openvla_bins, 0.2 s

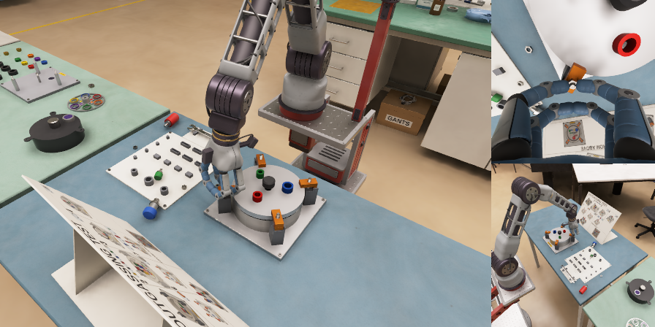R -64 68 813, -13 80 58, 60 53 -60, 8, tips 18 -12 130, 18 12 131, -18 5 129, -18 -6 129. Base. Camera 665, 2 -77 -64

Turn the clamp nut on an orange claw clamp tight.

125 124 133 126 191 180 0 128 128 128 128 128 128 128 128 128 128 128 128 128 128 128
